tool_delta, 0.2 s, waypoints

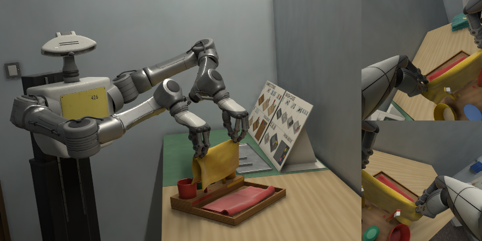R 27 429 1530, 1 100 -1, 73 -2 -69, 0, tips 16 38 135, 25 52 135, 10 56 137, -11 51 131. L 159 427 1672, 1 100 -1, -72 1 69, 0, tips 17 -39 135, 26 -53 135, 5 -54 136, -11 -51 131. Base. Camera 1416, -2 20 98, 100 10 0

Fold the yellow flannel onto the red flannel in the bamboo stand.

R499501540501499501500t504534485i495484492m496487493 L500497542499501501500t504465484i493518491m500510494r500500500 B500500500
